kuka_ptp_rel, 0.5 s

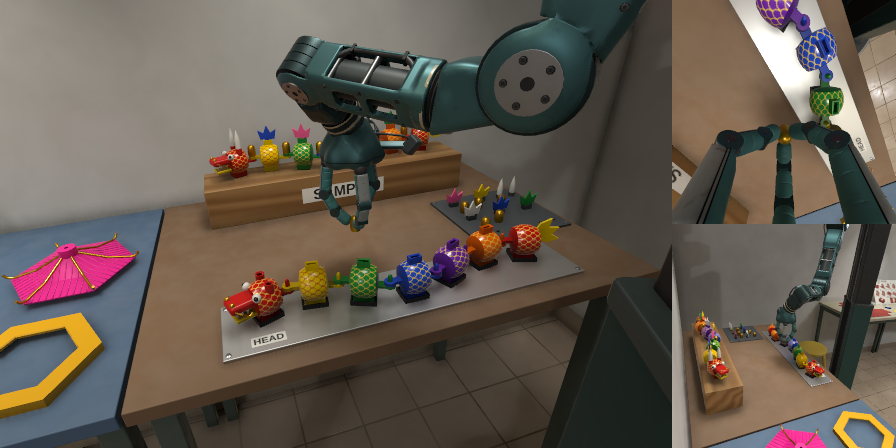R joints -66 17 80 -40 -102 -89, 295 318 895, -2 -3 -100, -84 54 1, 12, tips 0 -13 152, 13 8 152, -12 7 152. Torso joints 812. Base. Camera -263 226 1187, 86 19 -47, 19 -98 -5

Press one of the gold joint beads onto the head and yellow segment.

PTP_REL {A1 -15.27, A2 8.81, A3 -16.59, A4 1.22, A5 1.16, A6 13.77}
GRIP(0.2)
SET_thumb({thumb_x 0.0, thumb_y -0.6, thumb_z 0.0})
SET_middle({middle_x 0.2, middle_y 0.9, middle_z -0.1})
